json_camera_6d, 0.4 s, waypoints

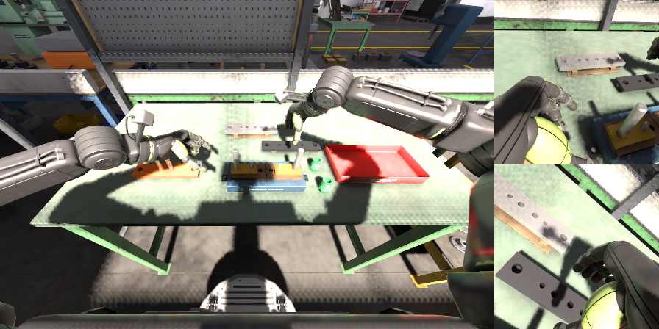R 153 -107 562, -3 67 74, -6 -74 67, 70, tips 15 5 124, 21 89 126, 4 89 126, -12 89 122, -28 91 108. L -119 -22 469, 70 48 53, 1 74 -67, 46, tips 15 -5 125, 15 -88 126, 6 -44 74, -10 -40 66, -21 -39 60. Base. Head 0 48. Camera 437, 0 -67 -74
{"right": {"position": [0.153, -0.107, 0.562], "rotation": [-0.998, 0.024, -0.064, -0.061, -0.738, 0.672], "gripper": 0.070, "thumb": [0.015, 0.005, 0.124], "index": [0.021, 0.089, 0.126], "middle": [0.004, 0.089, 0.126], "ring": [-0.012, 0.089, 0.122], "little": [-0.028, 0.091, 0.108]}, "left": {"position": [-0.119, -0.022, 0.469], "rotation": [0.715, -0.471, -0.517, 0.005, 0.743, -0.669], "gripper": 0.046, "thumb": [0.015, -0.005, 0.125], "index": [0.015, -0.088, 0.126], "middle": [0.006, -0.044, 0.074], "ring": [-0.010, -0.040, 0.066], "little": [-0.021, -0.039, 0.060]}, "base": [0.000, 0.000, 0.000], "head": [0.002, 0.836]}

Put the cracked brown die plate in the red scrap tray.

{"right": {"position": [0.110, -0.105, 0.482], "rotation": [-0.994, -0.002, -0.105, -0.070, -0.735, 0.674], "gripper": 0.069, "thumb": [0.015, 0.004, 0.124], "index": [0.021, 0.089, 0.126], "middle": [0.004, 0.090, 0.126], "ring": [-0.012, 0.089, 0.122], "little": [-0.028, 0.091, 0.108]}, "left": {"position": [-0.119, -0.021, 0.469], "rotation": [0.714, -0.474, -0.516, 0.009, 0.742, -0.670], "gripper": 0.046, "thumb": [0.015, -0.005, 0.124], "index": [0.015, -0.088, 0.126], "middle": [0.006, -0.044, 0.074], "ring": [-0.010, -0.041, 0.066], "little": [-0.021, -0.039, 0.060]}, "base": [0.000, 0.000, 0.000], "head": [0.001, 0.834]}
